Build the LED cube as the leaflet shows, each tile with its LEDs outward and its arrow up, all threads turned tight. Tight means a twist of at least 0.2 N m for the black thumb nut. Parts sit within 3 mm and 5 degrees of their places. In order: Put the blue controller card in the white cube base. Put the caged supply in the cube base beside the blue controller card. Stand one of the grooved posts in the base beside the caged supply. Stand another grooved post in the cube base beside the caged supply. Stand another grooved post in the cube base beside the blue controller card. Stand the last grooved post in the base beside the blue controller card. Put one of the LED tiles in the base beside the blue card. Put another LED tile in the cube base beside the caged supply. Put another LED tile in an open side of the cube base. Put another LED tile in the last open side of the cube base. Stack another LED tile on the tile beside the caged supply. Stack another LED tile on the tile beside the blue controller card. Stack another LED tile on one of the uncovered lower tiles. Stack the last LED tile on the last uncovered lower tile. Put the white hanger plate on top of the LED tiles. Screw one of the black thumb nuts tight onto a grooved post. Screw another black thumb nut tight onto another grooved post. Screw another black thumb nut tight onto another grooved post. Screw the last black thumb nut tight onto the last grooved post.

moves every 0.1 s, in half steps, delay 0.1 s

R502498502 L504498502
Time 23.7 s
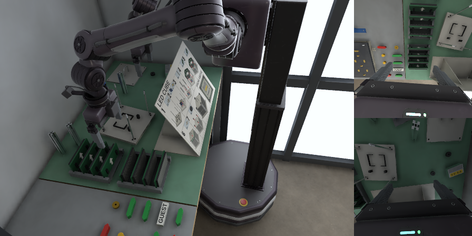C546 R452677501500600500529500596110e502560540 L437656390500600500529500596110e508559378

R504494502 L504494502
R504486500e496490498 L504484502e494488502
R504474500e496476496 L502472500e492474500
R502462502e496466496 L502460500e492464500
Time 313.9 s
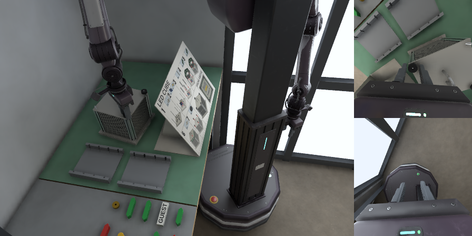C546 R625785487500600500538500407040e623643510 L437685437500600500440500580033e431547468

L503496500500474500500
L503498500500428500500
L504498498500398500500
L503498497500390500500
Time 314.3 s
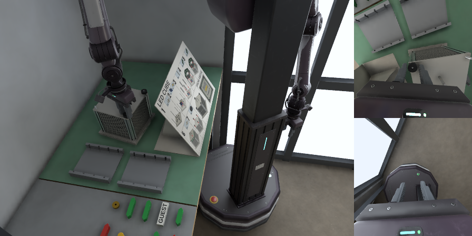C546 R625785487500600500538500407040e623643510 L437685437500600500416500554033e431546466

L504500498500388500500
L503500500499388502500
L503498500499388502500
L503498500500388500500
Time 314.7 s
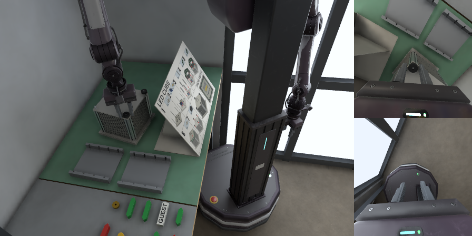C546 R625785487500600500538500407040e623643510 L437685437500600500404500471033e432544460

L502498501500388500500e504496483
L501498498499388502500
L501498498499388502500
L503500500500388500500
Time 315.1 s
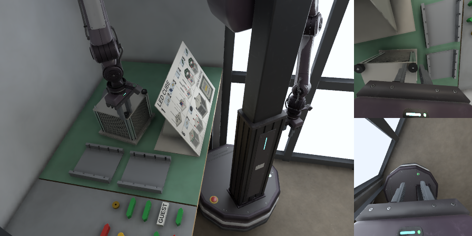C546 R625785487500600500538500407040e623643510 L437685437500600500460500408033e433542455

L503498500500388500500
L502498501500388500500
L503498500500388500500
L503498500499388502500
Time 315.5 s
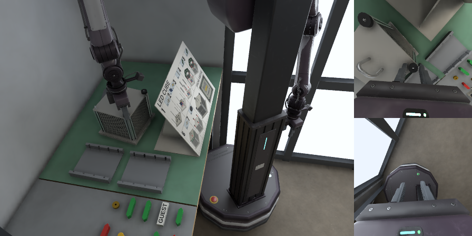C546 R625785487500600500538500407040e623643510 L437685437500600500544500410033e435541450

L503500500499388502500
L502500501500388500500
L501498498500388500500
L503498500500388500500e505498488
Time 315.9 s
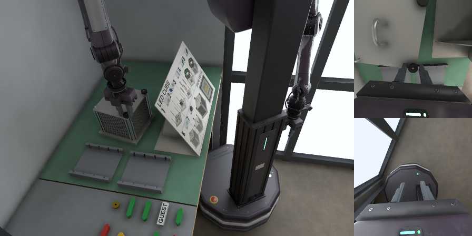C546 R625785487500600500538500407040e623643510 L437685437500600500597500475033e436540446

L503498500500388500500
L503498500500388500500
L502498501500388500500
L503500500500388500500
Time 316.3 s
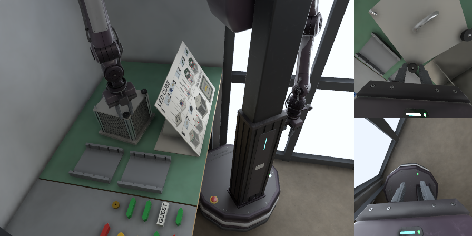C546 R625785487500600500538500407040e623643510 L437685437500600500582500557033e438540442

L501500498500388500500
L502498501500388500500
L502498501500414500500
L503498500500460500500
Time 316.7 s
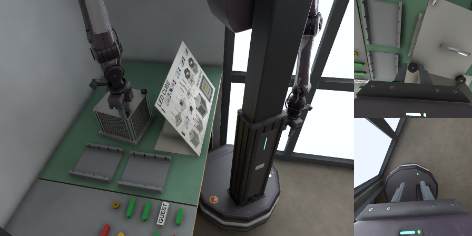C546 R625785487500600500538500407040e623643510 L437685437500600500513500599033e440540438

hold
hold
L502498501500500500467
hold
hold
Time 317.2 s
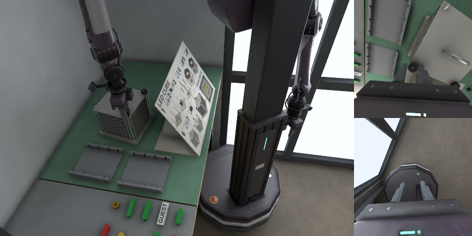C546 R625785487500600500538500407040e623643510 L437685437501600500503500600033e440540437

hold
L502500501
hold
L502500501500508500500
L502500501502548501500
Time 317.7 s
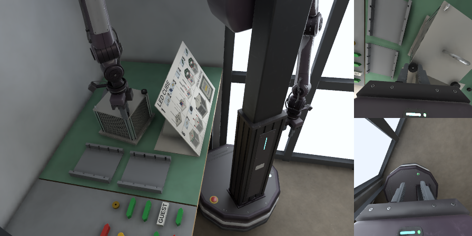C546 R625785487500600500538500407040e623643510 L437685437501600500503500600024e440540437

L502500501502592501500
L502500501500610500500
L502500501500612500500
L502500501500610500500
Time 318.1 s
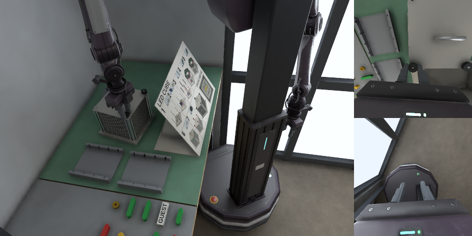C546 R625785487500600500538500407040e623643510 L437685437500600500557500582024e439540440

L502500501500612500500
L502500501500612500500
L502500501500612500500
L502500501500612500500
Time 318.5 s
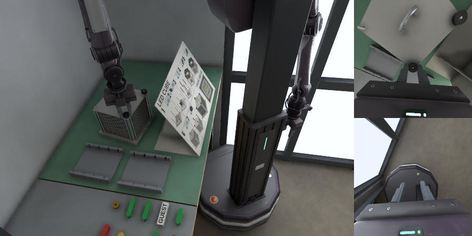C546 R625785487500600500538500407040e623643510 L437685437500600500599500510024e437540444

L502500501500612500500
L502500501500612500500
L502500501500612500500e492506522
L502500501500612500500
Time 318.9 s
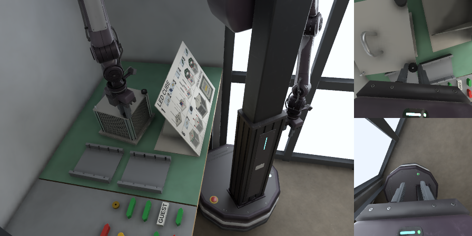C546 R625785487500600500538500407040e623643510 L437685437500600500573500431024e436541448

L503500503500612500500
L502500501500612500500
L502500501500612500500
L503500500500612500500
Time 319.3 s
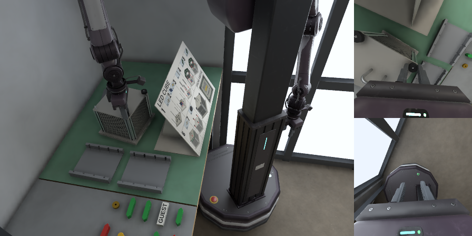C546 R625785487500600500538500407040e623643510 L437685437500600500495500400024e434542452

L503500500500612500500
L503500500500612500500e491510529
L503500500500612500500
L503500500500612500500
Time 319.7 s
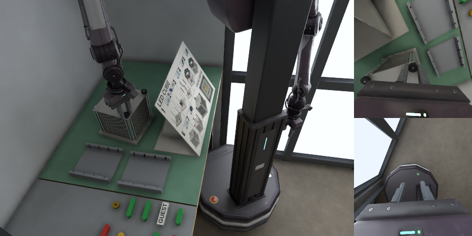C546 R625785487500600500538500407040e623643510 L437685437500600500421500439024e433543458

L503500500500612500500
L503500500500612500500
L503500500500612500500
L503500500500612500500
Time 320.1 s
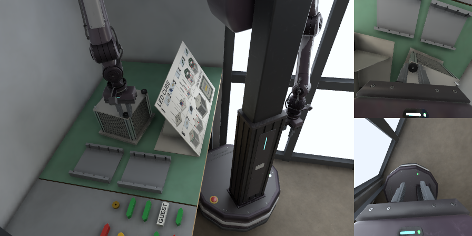C546 R625785487500600500538500407040e623643510 L437685437500600500402500520024e431545462

L502500501500604500500
L502500501500564500500
L502500501500522500500
hold
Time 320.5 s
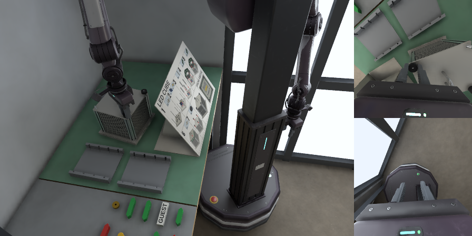C546 R625785487500600500538500407040e623643510 L437685437500600500438500579024e431547466

L502500501500500500500
L502500501500500500510
L502500501500500500509
hold
hold
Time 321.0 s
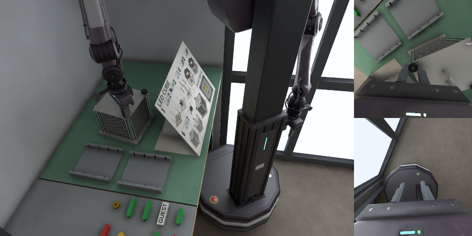C546 R625785487500600500538500407040e623643510 L437685437500600500440500580024e431547466

hold
hold
L503498497500490500500
L503498497500452500500
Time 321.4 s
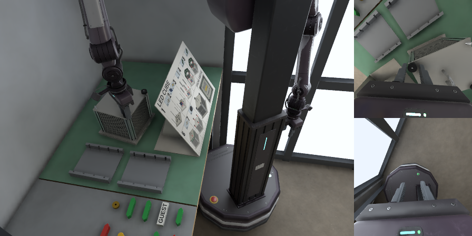C546 R625785487500600500538500407040e623643510 L437686437500600500440500580033e431547466

L501498498500410500500e503494484
L503498500500390500500
L503498500500388500500
L503498500500388500500
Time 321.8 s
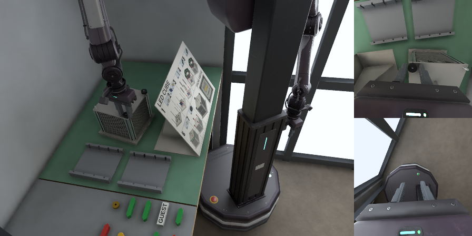C546 R625785487500600500538500407040e623643510 L437685437500600500406500534033e431545463

L503498500499388502500
L503500500499388502500
L503500500500388500500
L501498498500388500500e503496487
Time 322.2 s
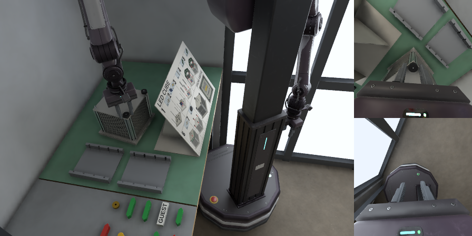C546 R625785487500600500538500407040e623643510 L437685437500600500413500451033e433543458

L501498498500388500500
L501498498500388500500
L502498501500388500500
L503498500500388500500
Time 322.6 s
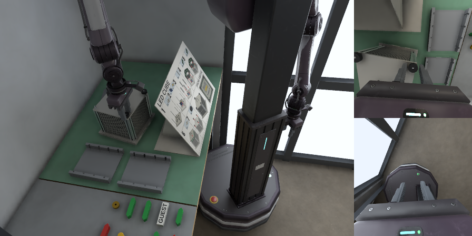C546 R625785487500600500538500407040e623643510 L437685437500600500481500402033e434542454

L504500498500388500500
L503500500500388500500
L502498501500388500500
L503498500498388499500
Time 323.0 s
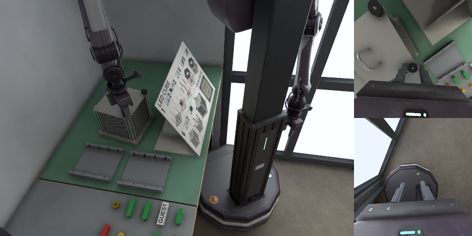C546 R625785487500600500538500407040e623643510 L437686437500600500562500422033e435541449

L503498500498388499500
L503498500499388502500
L503498500499388502500
L503500500500388500500
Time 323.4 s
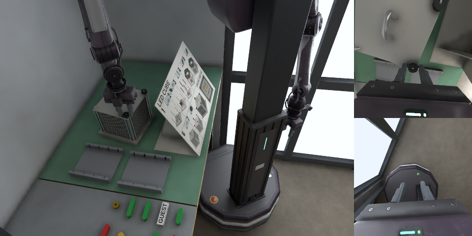C546 R625785487500600500538500407040e623643510 L437685437500600500600500497033e437540444

L502500501500388500500
L502498501500388500500
L501498498500386500500
L503498500500388500500
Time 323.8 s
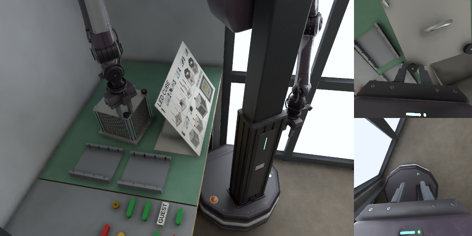C546 R625785487500600500538500407040e623643510 L437685437500600500567500574033e439540440

L503498500500396500500
L502498501500436500500
L501500498500478500500
hold
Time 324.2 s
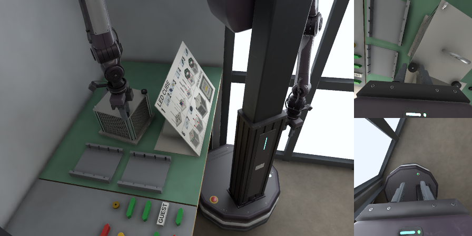C546 R625785487500600500538500407040e623643510 L437685437500600500503500600033e440540437

L502498501
L502498501500502500467
L503498500
hold
hold
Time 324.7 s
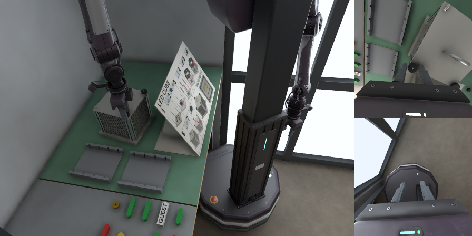C546 R625785487500600500538500407040e623643510 L437685437500600500502500600033e440540437

hold
hold
L502498501500508500500
L502498501500548500500
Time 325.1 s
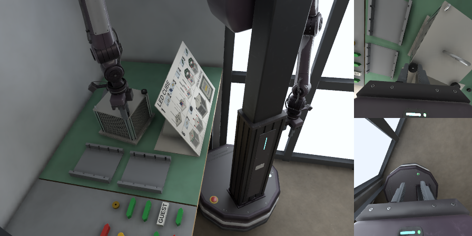C546 R625785487500600500538500407040e623643510 L437685437500600500503500600023e440540437

L502498501502590501500
L502498501502608501500
L502498501500612500500
L502498501500612500500e489502525
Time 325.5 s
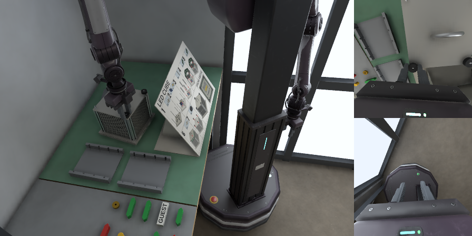C546 R625785487500600500538500407040e623643510 L437685437500600500556500583023e439540439

L502498501500612500500
L502498501500612500500
L502498501500612500500
L502498501500612500500
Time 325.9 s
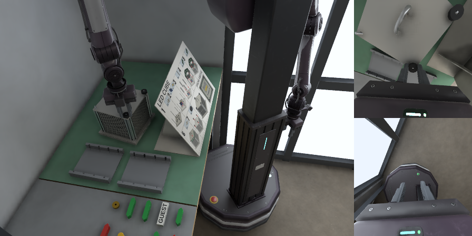C546 R625785487500600500538500407040e623643510 L437685437500600500600500501023e437540444

L502498501500612500500
L502498501500612500500
L502498501500612500500
L502498501500614500500
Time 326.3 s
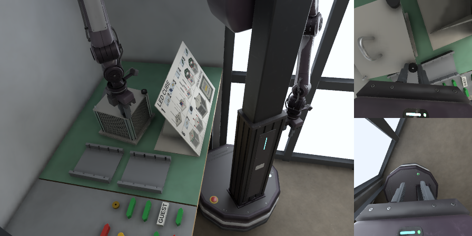C546 R625785487500600500538500407040e623643510 L437686437500600500566500425023e435541448

L502498501500614500500
L502498501500612500500
L502498501500612500500
L502498501500612500500
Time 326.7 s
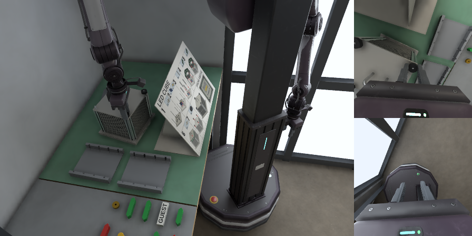C546 R625785487500600500538500407040e623643510 L437686437500600500485500401023e434542452

L502498501500612500500e492508528
L502498501500612500500
L502498501500612500500
L502498501500612500500
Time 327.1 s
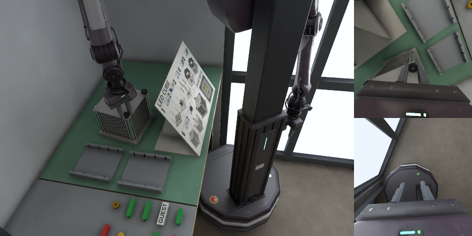C546 R625785487500600500538500407040e623643510 L437686437500600500415500447023e433543457

L502498501500612500500
L502498501500612500500
L502498501500614500500
L502498501500614500500
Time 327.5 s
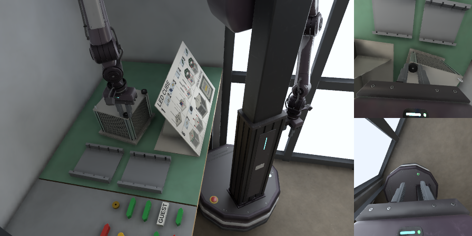C546 R625785487500600500538500407040e623643510 L437686437500600500405500530023e431545462

L502498501500604500500e495512527
L502498501500564500500
hold
hold
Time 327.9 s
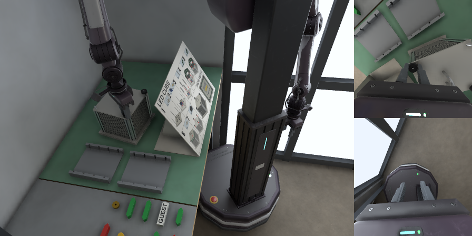C546 R625785487500600500538500407040e623643510 L437686437500600500440500580023e431547467

L502498501500500500500
hold
L502498501500500500510
hold
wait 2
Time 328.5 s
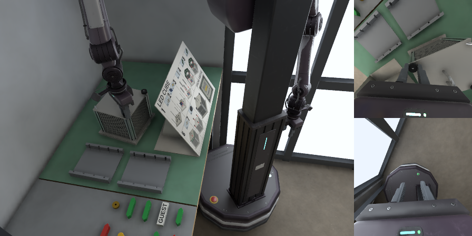C546 R625785487500600500538500407040e623643510 L437686437500600500440500580023e431547467

L504498498500490500500
L504500498500450500500
L504500498500410500500
L503498497500392500500
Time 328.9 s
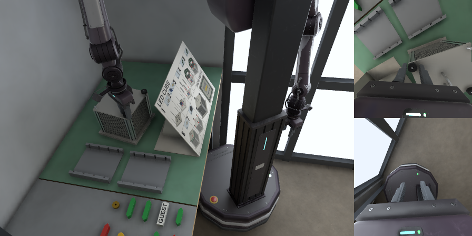C546 R625785487500600500538500407040e623643510 L437686437500600500428500569033e431547466

L504498498500388500500
L503498500500388500500
L503498500500388500500
L503498500500388500500e504494483
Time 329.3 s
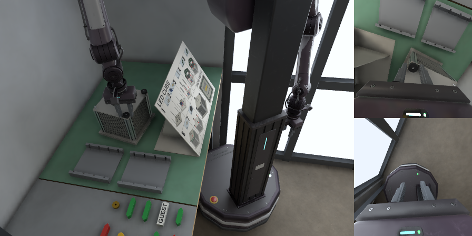C546 R625785487500600500538500407040e623643510 L437686437500600500400500492033e432544460

L503500500498388499500
L501500498498388499500
L500498500499388502500
L501498498499388502500
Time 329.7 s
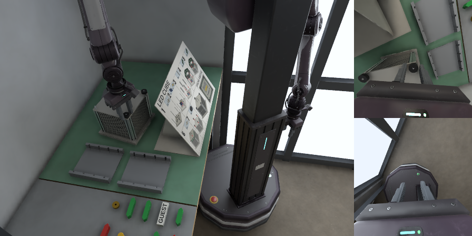C546 R625785487500600500538500407040e623643510 L437686437501600500442501419033e433543455

L503498500500388500500
L503498500500388500500
L503498500500388500500
L503498500500388500500
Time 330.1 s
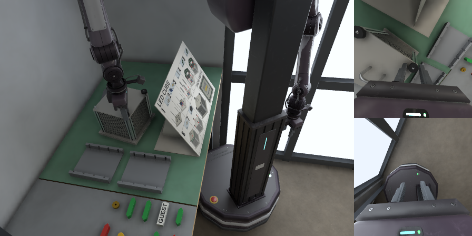C546 R625785487500600500538500407040e623643510 L437686437500600500524500403033e435542450

L503500500500388500500
L502500501500388500500e504498485
L502498501500388500500
L503498500498388499500
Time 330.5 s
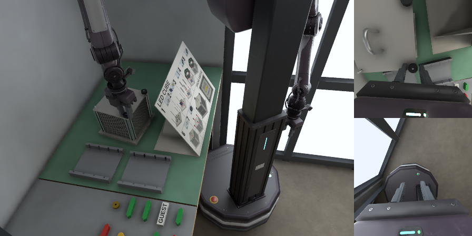C546 R625785487500600500538500407040e623643510 L437686437500600501589500455033e436541446

L503498500498388499500
L501498498500388500500
L501498498500388500500
L501498498500388500500
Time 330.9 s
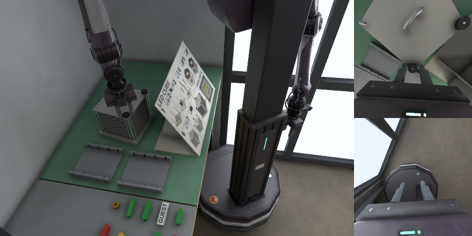C546 R625785487500600500538500407040e623643510 L437686437500600500592499539033e438541442

L502498501499386502500
L502500501500388500500
L503500500500396500500
L503498500500436500500
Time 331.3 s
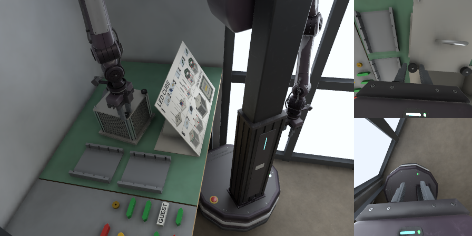C546 R625785487500600500538500407040e623643510 L437686437500600500530500595033e439540438

L502498501500478500500
hold
hold
L503498500500502500467
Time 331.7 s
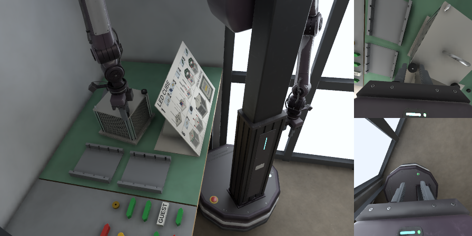C546 R625785487500600500538500407040e623643510 L437686437500600500502500600033e440540437

hold
hold
hold
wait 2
L502498501500508500500
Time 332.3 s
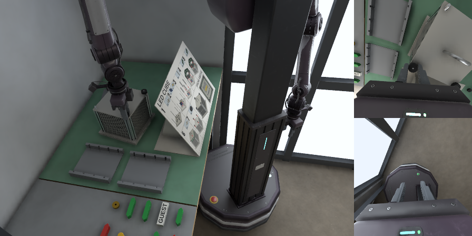C546 R625785487500600500538500407040e623643510 L437686437500600500502500600024e440540437

L502498501500548500500
L502500501500590500500
L502500501500608500500
L502498501500612500500
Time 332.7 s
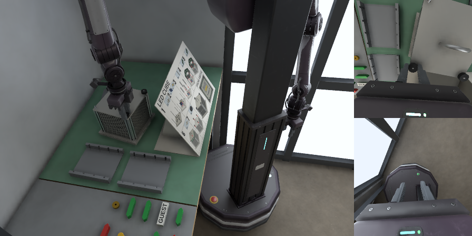C546 R625785487500600500538500407040e623643510 L437686437500600500537500593024e439540438

L502498501500612500500
L502500501500612500500
L502500501502612501500
L503500503502612501500e489504525
